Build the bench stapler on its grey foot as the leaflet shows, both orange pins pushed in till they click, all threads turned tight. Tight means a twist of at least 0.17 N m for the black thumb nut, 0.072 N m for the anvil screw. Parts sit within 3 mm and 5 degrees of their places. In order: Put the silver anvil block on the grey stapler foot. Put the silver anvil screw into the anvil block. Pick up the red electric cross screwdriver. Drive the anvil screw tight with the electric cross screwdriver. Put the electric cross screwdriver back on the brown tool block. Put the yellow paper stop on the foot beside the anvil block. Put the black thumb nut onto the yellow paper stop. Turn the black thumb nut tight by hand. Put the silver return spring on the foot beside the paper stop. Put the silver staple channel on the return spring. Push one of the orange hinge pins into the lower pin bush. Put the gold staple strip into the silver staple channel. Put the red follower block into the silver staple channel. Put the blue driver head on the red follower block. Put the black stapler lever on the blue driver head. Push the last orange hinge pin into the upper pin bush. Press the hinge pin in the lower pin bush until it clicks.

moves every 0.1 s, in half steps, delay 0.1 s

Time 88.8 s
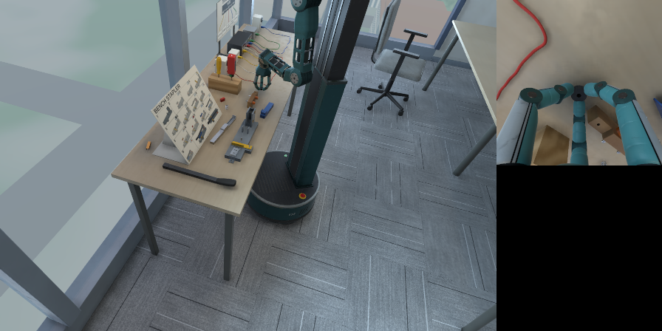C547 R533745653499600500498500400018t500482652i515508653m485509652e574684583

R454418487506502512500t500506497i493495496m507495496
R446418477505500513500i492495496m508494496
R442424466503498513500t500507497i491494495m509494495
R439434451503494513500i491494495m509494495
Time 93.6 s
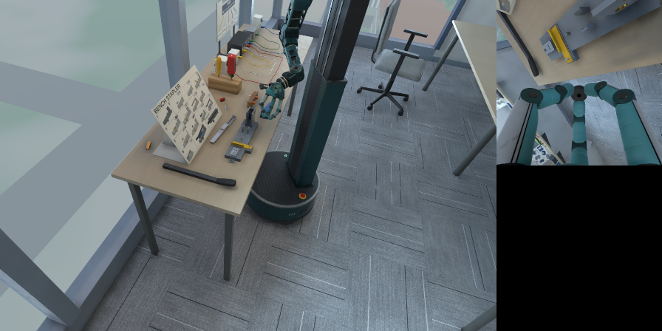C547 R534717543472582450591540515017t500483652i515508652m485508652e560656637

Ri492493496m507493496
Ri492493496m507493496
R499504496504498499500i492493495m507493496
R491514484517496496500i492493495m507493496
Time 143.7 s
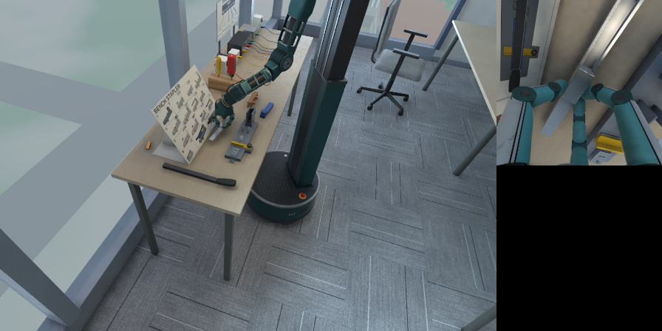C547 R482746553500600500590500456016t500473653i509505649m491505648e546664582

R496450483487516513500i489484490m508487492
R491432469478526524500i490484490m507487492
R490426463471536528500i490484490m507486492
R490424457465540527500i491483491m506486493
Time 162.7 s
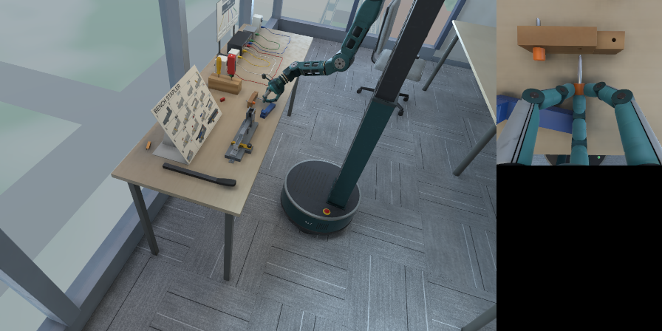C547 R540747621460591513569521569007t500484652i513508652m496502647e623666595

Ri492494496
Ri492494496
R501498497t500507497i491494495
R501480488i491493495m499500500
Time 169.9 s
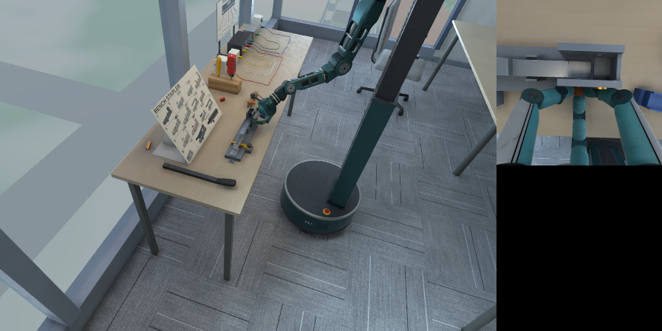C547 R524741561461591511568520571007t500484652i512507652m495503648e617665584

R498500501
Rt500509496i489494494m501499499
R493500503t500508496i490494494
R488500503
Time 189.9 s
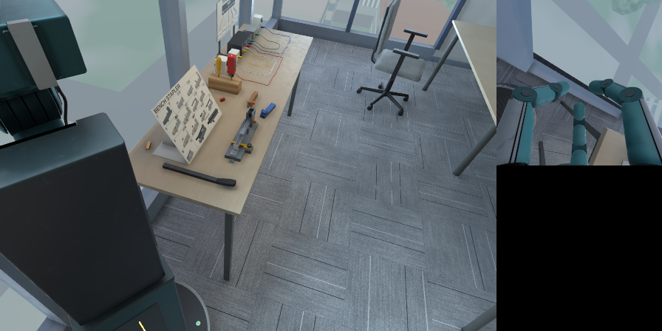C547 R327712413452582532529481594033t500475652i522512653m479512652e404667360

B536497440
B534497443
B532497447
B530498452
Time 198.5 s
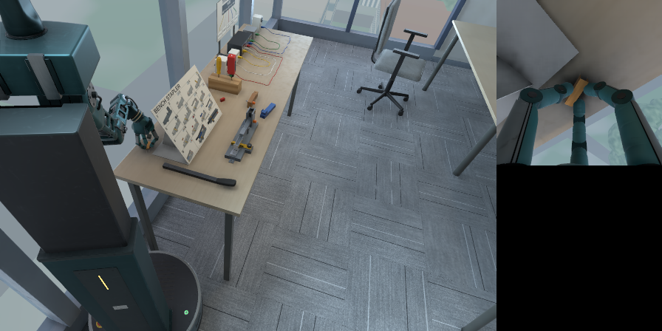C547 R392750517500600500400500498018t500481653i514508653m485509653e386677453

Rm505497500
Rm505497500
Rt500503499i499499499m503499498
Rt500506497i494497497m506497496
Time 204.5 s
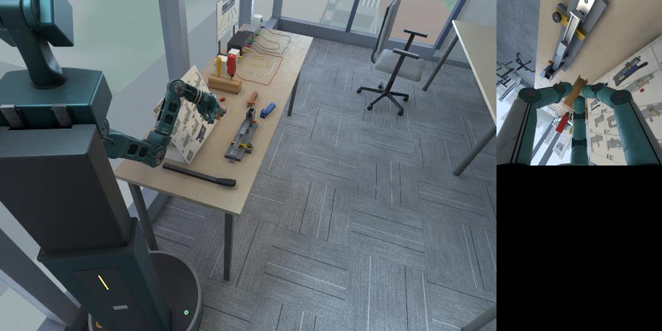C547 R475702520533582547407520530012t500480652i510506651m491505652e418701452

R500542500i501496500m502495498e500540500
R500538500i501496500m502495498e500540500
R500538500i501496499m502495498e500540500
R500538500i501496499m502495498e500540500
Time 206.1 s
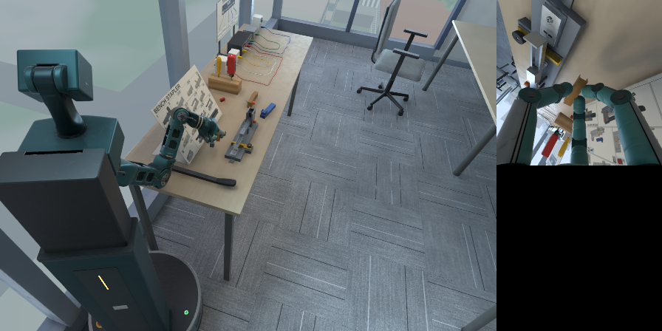C547 R475732520533582547407520530012t500480652i510506651m491505652e418733453

Ri501496499m502495498
R500502500i501496499m502495498
R504500501498500502500i501496500m502495498
R517496505486502510500i501496500m502495498
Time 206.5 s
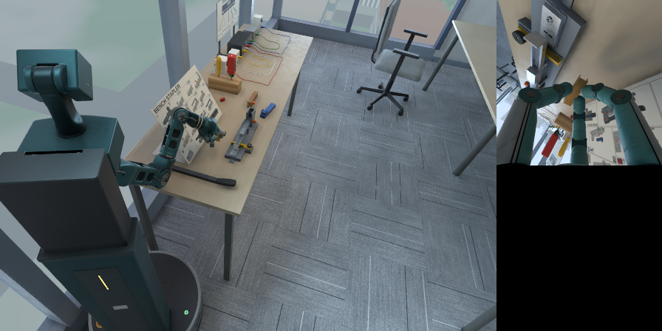C547 R475732520533582547407520530012t500480652i510506651m491505652e418733453

R531492511473502518500i501496500m502495498
R542492515464502525500i501496500m502495498
R550490514459502528500i501496499m502495498
R552490506462502526500i501496499m502495498
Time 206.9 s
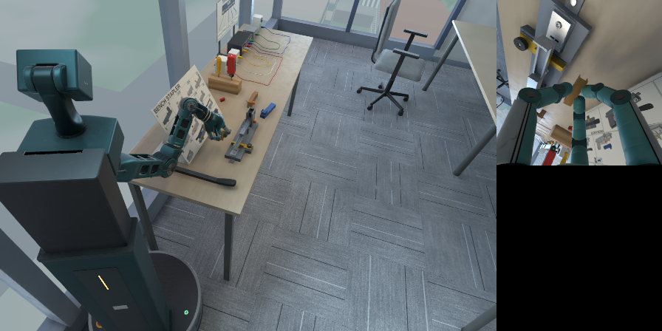C547 R481732521523592531405514528012t500480652i510506651m491505652e426721463

R547492497468500521500i501496499m502495498
R546496493473500518500i501496500m502495498
R546502491476502512500i501496500m502495498
R546514491480506501500i501496500m502495498
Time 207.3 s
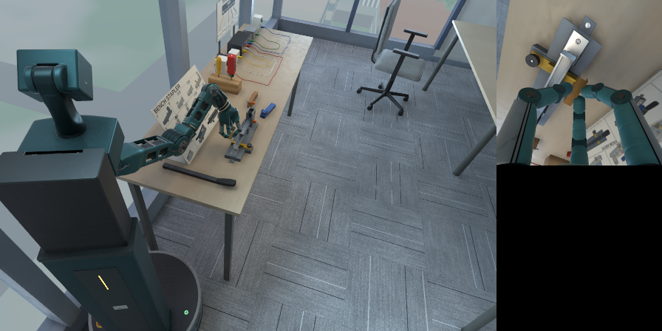C547 R491730521505600505404504526012t500480652i510506651m491505652e438699471

R535520493487508494500i501496499m502495498
R517512496493504495500i501496499m502495498
Ri501496499m502495498
Ri501496500m502495498
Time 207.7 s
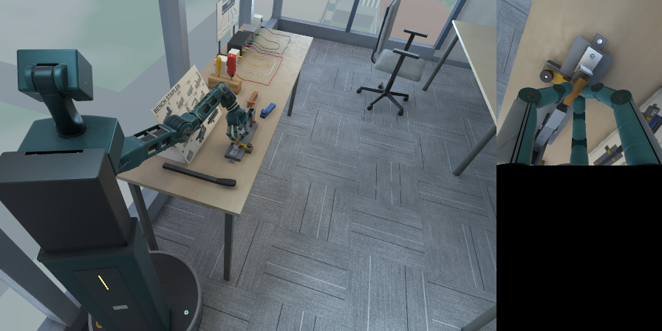C547 R499733519505600494405507530012t500480652i510506651m491505652e442686474

Ri501496500m502495498
R500502500502500500500i501496500m502495498
R498504500504498501500i501496500m502495498
R498504498504498501500i501496499m502495498
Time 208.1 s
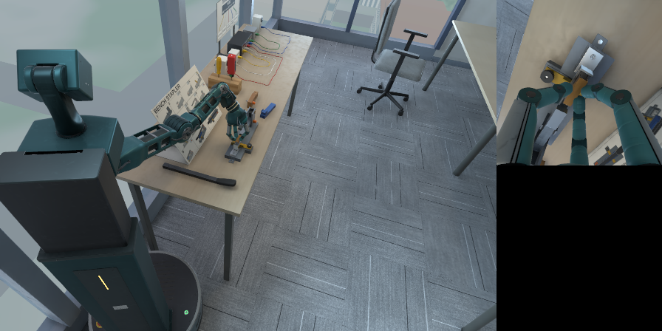C547 R499733519506600494405507530012t500480652i510506651m491505652e442687473

R498506498504500501500i501496499m502495498
R498510498i501496499m502495498
R498514498i501496500m502495498
R500510500i501496500m502495498
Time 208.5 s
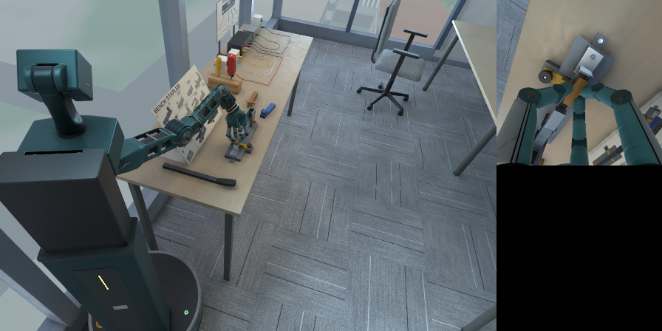C547 R498734518505600497405506529012t500480652i510506651m491505652e441691472

Ri501496500m502495498
Ri501496499m502495498
Ri501496499m502495498
Ri501496499m502495498
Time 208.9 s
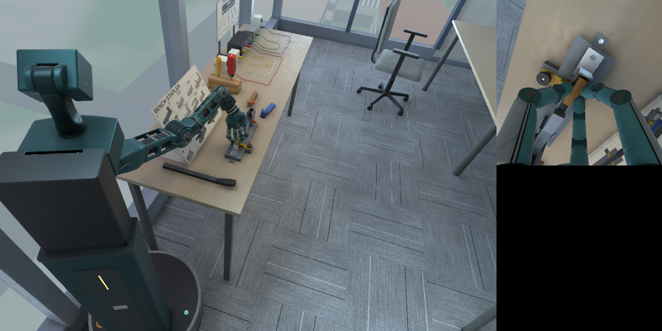C547 R498736518505600497405506529012t500480652i510506651m491505652e441692472

Ri501496500m502495498
R498500498i501496500m502495498
R498504498498500502500i501496500m502495498
R499510496i501496500m502495498
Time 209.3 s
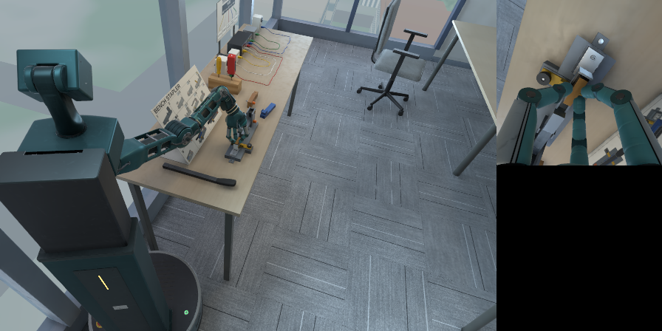C547 R498736518505600497405506529012t500480652i510506651m491505652e441692472

R501508496i501496499m502495498
R500504498i501496499m502495498
Ri501496499m501496498
Ri501496500m501496498
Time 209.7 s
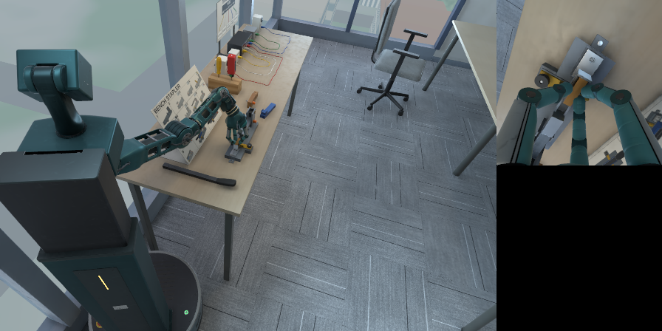C547 R498737518505600496404506529012t500480652i510506651m491505652e441692472

Ri501496500m501496499
Rt500504499i500498500m501497500
Rt500501500i500500499m500499500
R500500500t500499500i501500500m499500500
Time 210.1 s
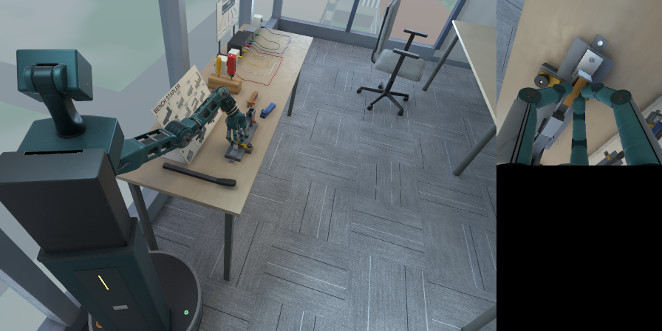C547 R498737518505600496404506529012t500480653i510506651m491505651e441692472

Rt500499500i502501500m498501500
Rt500498499i503502500m497501500
Rt500498499i503502500m497502500
Rt500496499i506504501m490506501
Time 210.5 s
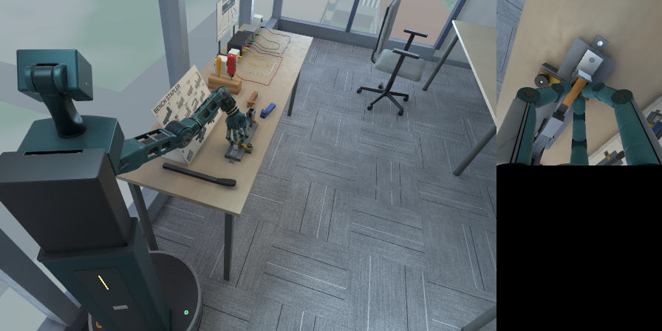C547 R498737518505600496404506529015t500478653i512507651m490506651e441692472

Rt500497500i506504501m488507501
Rt500499500i506503501m488507501
Rt500498500i507504501m487508501
R500494500t500496500i507504501m493504501
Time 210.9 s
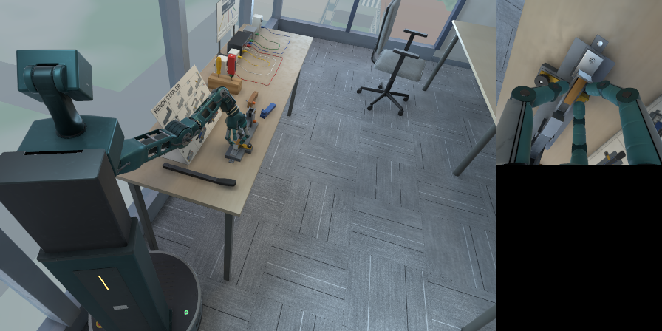C547 R498737518505600496404506529030t500474652i518510652m480512652e441692472

R500490500m498501500
R500488500t500498500
R500492500504506499500
R502496500509520497500
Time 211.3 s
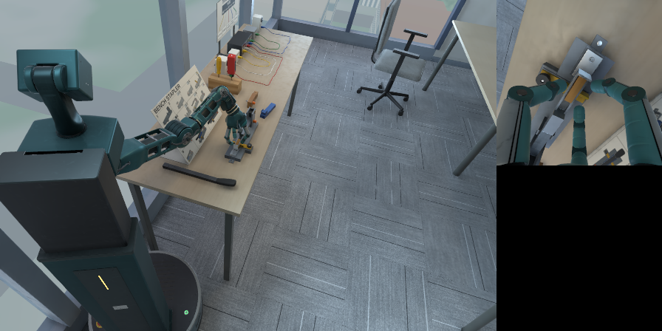C547 R498735518505600496404506529042t500471652i524514653m474515652e442691472

R504502501512530498500
R506502501514532498500
R506504501515534496500
R506504503515534496500
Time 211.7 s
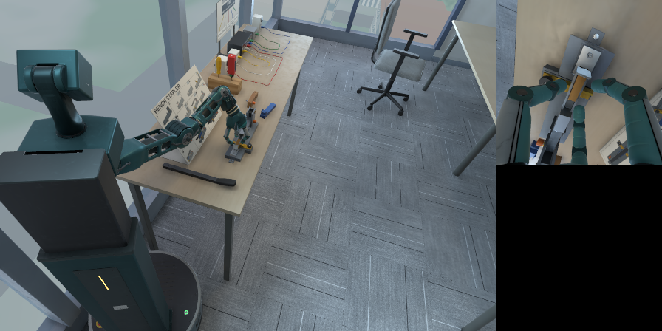C547 R499735518506600504412504547042t500471652i525514653m474515652e442691472

R504504503514532498500
R504504501514534498500
R504504501512528498500
hold
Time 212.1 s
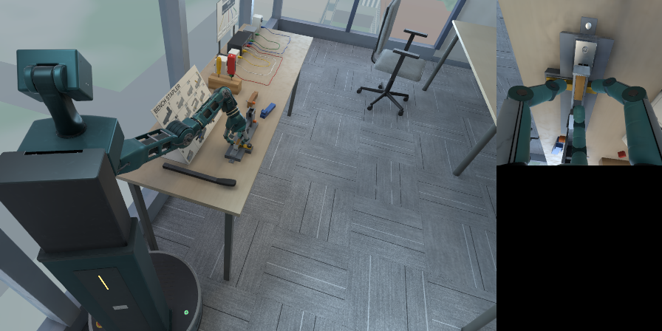C547 R500736519511599513427499569042t500471652i525514653m474515652e443691471

hold
R500504500
R502508500500500500500
R502510498
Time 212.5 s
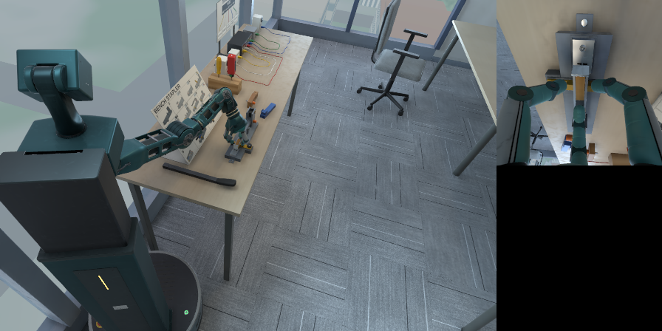C547 R501737519512598515431498572042t500471652i525514653m474515652e443692471

R500508498
R499504496
R499502496
R499500496
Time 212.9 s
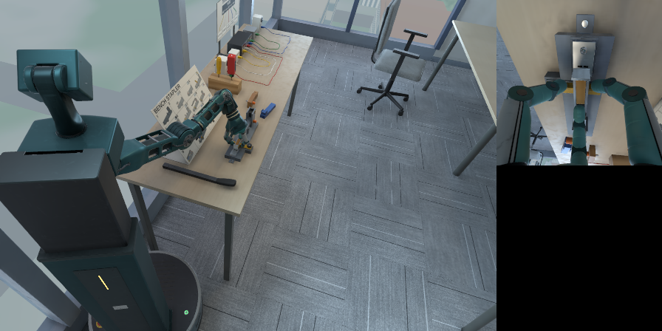C547 R501738519512598515431497573042t500471652i525514653m474515652e443693470

R499500496
R498500498
hold
hold
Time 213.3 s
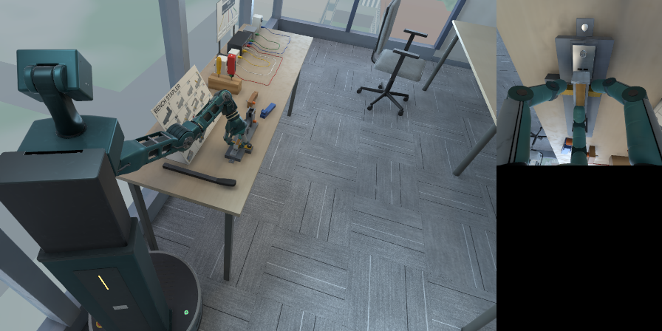C547 R500739518512598515431498573042t500471652i525514653m474515652e443694470

hold
R502480502
R501456504500500498500t500502500i497498500m502499500
R504430501503496494500t500505500i495497500m503498500
R507414495506488489500
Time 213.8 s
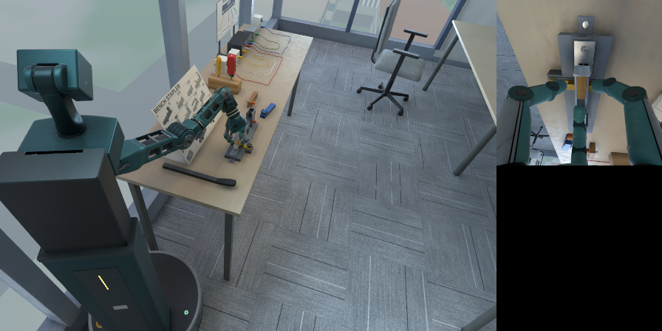C547 R501734518513598515431498573041t500471652i525514653m475515652e443692471

R512404486509482479500t500505500m503498500
R514404474512476472500i498499500m503498500
R513402470510474471500t500499500m501499500
R513400470508474475500t500503499i495497498m504498499
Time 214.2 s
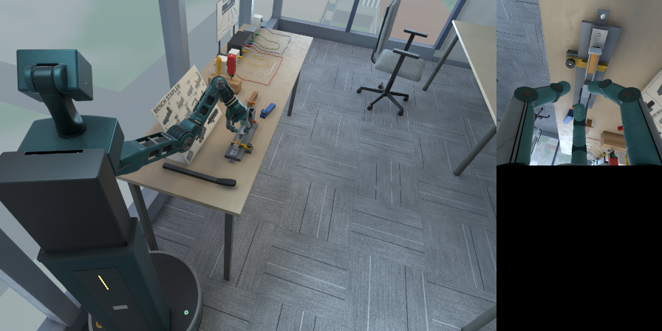C547 R503713516524594524423504563031t500477652i520512653m478513652e443697469

R512400472503478480500t500501500i499500500m501499500
R510400473500482484500i497499499m502499500
R508400473500484484500t500504499i495497498m505497498
R506404473503486482500t500500501i502501501m500500501
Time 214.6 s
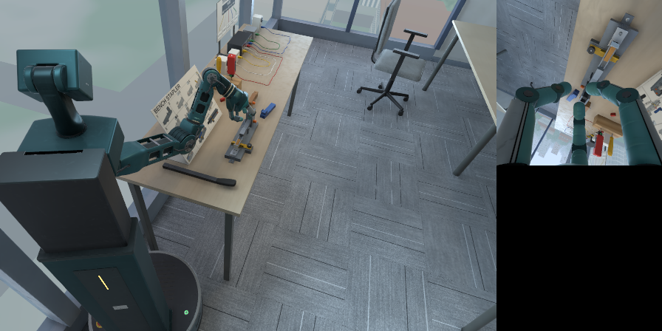C547 R506691510534588533414515549027t500478652i518510652m480511652e446695468

R506418477503490482500
R505438483504494484500t500498501
R503466490503496490500t500499500
hold
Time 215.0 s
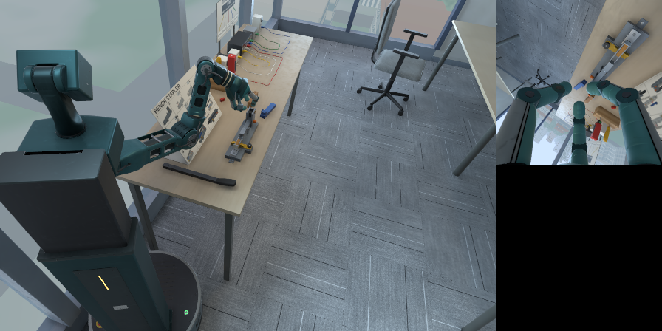C547 R508673505542582538413525543027t500478653i519511653m481511653e448689468

hold
hold
B499500502
B497500508
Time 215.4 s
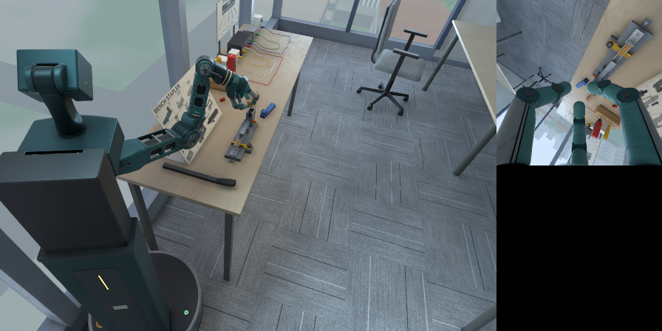C547 R508672504543582538413526542028t500478653i519511653m481511653e449688468

B494500517
B491500527
R498498500 B488500535
B485499543
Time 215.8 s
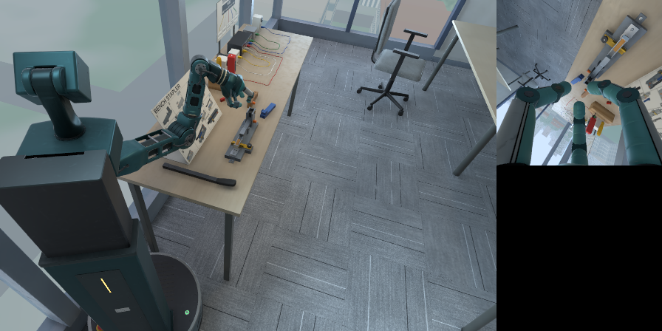C547 R501672508541582541411526537028t500478653i519511653m481511653e445688467

R498500500 B482499551
R498500499 B480499557
B478499562
R498498499 B476498568
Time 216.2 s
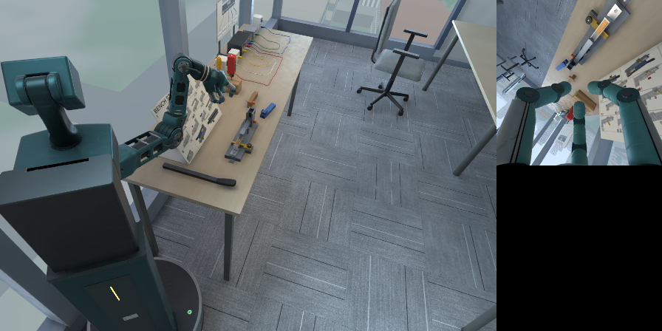C547 R481672515534582547406526522028t500478653i519511653m481511653e434689466

B475498573
B473498575
R500500500 B472498576
B472498579
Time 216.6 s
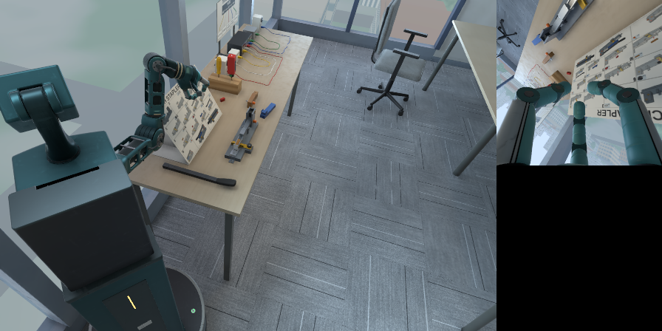C547 R452672519522582553403526500028t500478653i519511653m481511653e417688462

B472498581
B472498581
B472498579
B473498576
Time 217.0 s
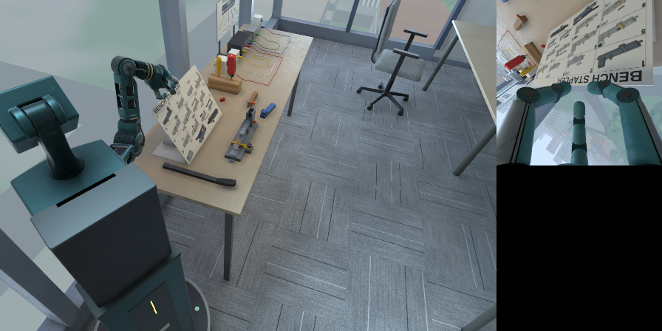C547 R420672517508582557406526476028t500478653i519511653m481511653e401688452

B474498572
B476498568
B478498563
B480498557
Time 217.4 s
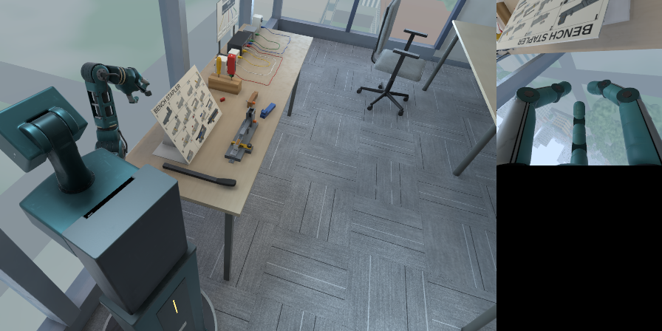C547 R394672508496582558414526457028t500478653i519511653m481511653e388689440

B482499551
R503500501 B485499542
B487499535
B490499527
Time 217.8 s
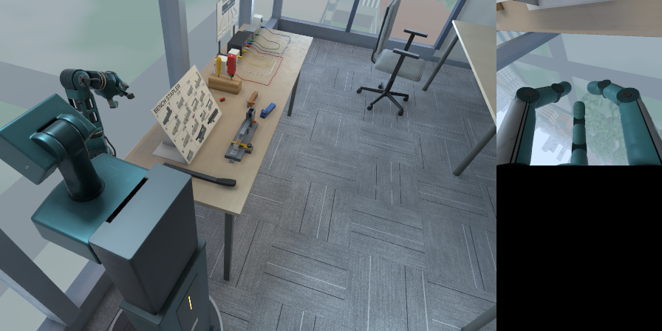C547 R377672498487582556421526444028t500478653i519511653m481511653e382689430

B493499519
R500500500 B497499510
R503500501 B498499505
B495499507
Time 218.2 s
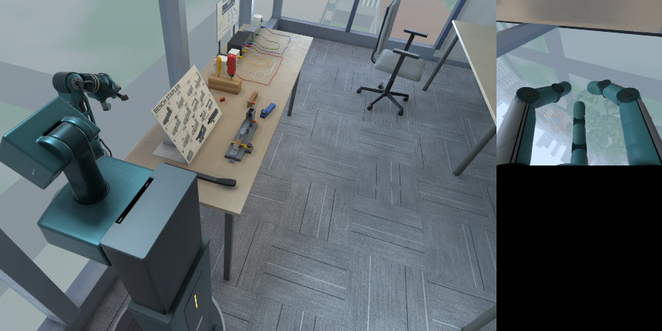C547 R373672495485582556424526441028t500478653i519511653m481511653e380689426

R500500500 B489499513
B483499519
B477499524
R501498498 B471499530
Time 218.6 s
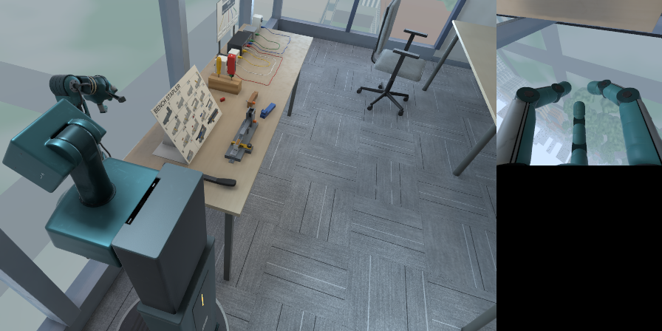C547 R370672490482582555427526437028t500478653i519511653m481511653e381689422

B466499535
B461498542
B456498549
R500498498 B451497553
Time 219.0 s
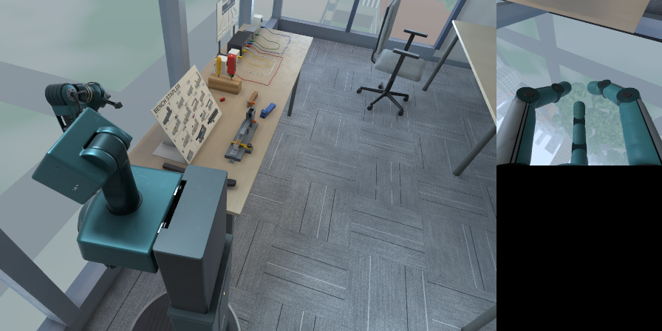C547 R367672477475582552436526428028t500478653i519511653m481511653e386689412

B447497559
B443497563
B440496567
R502500500 B437496572
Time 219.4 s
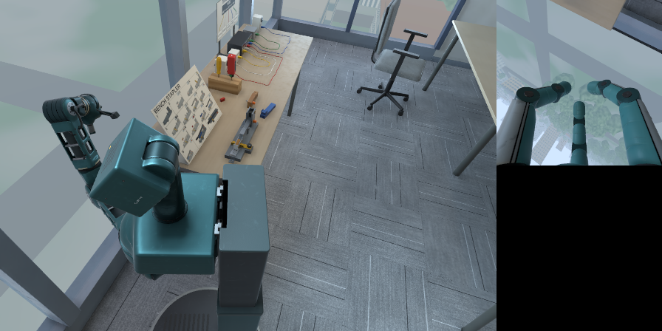C547 R367672457466582546450526417028t500478653i519511653m481511653e397688397

B434495574
B432495577
B430495579
B429494580
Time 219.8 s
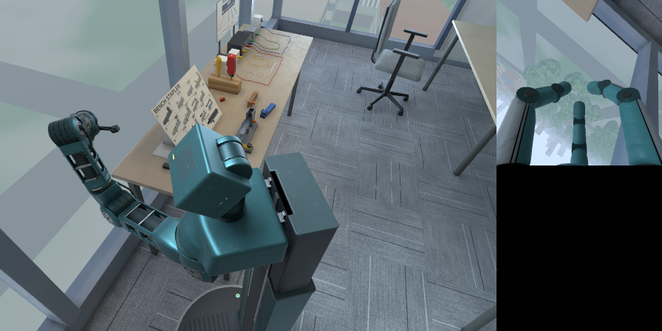C547 R371672432456582537471526408028t500478653i519511653m481511653e414689381

B429494581
B429494580
B429494579
B429494579
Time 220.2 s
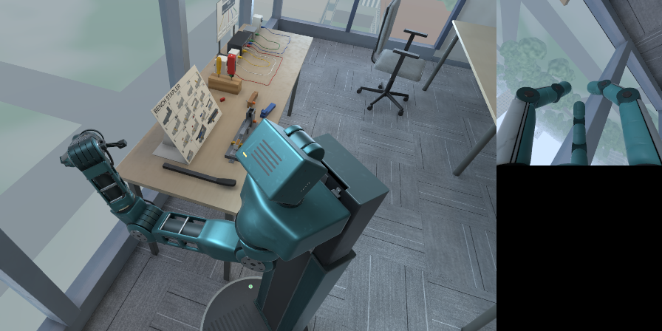C547 R382672407448582524496526404028t500478653i519511653m481511653e436689369

B430495577
B432495575
B434495574
B437495570
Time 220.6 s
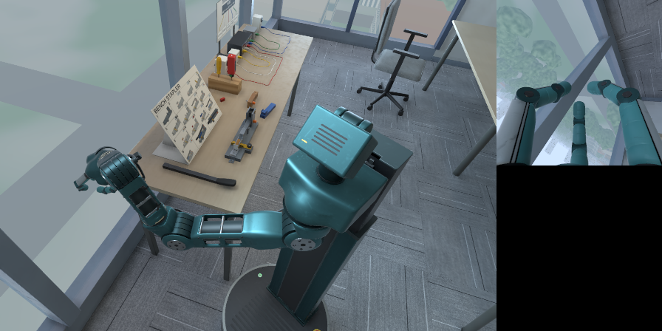C547 R398672387443582511520526405028t500478653i519511653m481511653e460689364

B440496565
B443496561
B448497557
B452497552
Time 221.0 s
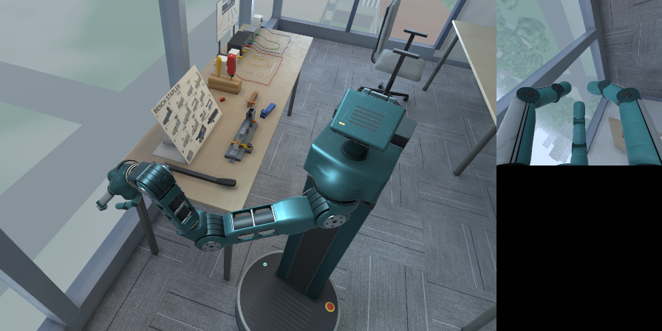C547 R415672374442582499539526412028t500478653i519511653m481511653e482689363

R497502499 B456498547
B461498541
B466499535
R497502499 B471499529
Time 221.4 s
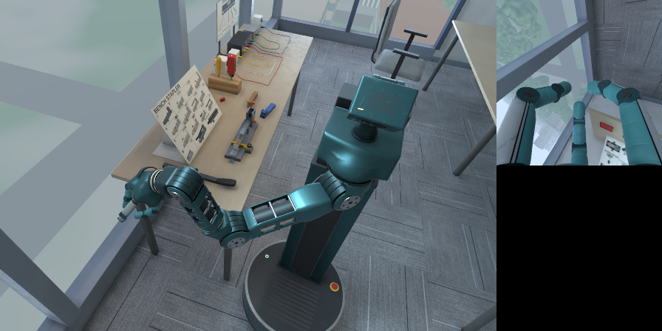C547 R429672366443582490552526419028t500478653i519511653m481511653e497689366

B477499522
B483500516
R497500499 B489500510
B494500506
